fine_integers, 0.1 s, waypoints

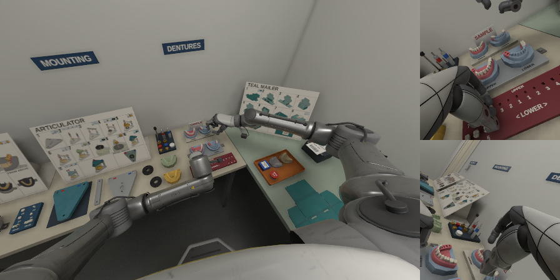R 669 -142 982, 25 50 -83, 38 74 56, 6, tips 17 35 123, 19 66 124, 7 47 80, -10 44 71. L 542 -63 852, 5 -13 -99, -97 -22 -2, 0, tips 18 -40 122, 19 -61 123, 7 -47 77, -11 -44 68. Base. Head -12 48. Camera 132 -19 1527, 65 -14 -75, -21 -98 0
66902,-14179,98178,6847,28006,8540,554,1705,3498,12283,1869,6629,12402,661,4715,8020,-1038,4376,7147,54237,-6276,85235,23948,-19092,1876,0,1799,-4037,12211,1923,-6080,12325,725,-4699,7669,-1077,-4379,6778,0,0,0,-2161,8426

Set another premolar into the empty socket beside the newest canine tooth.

66896,-14188,98190,6848,28007,8543,574,1652,3439,12286,1867,6628,12386,630,4672,7942,-1035,4380,7057,54259,-6278,85512,23840,-19221,1868,0,1839,-4185,12242,1848,-6024,12271,717,-4695,7654,-1079,-4375,6790,-5,-74,-5,-2211,8414
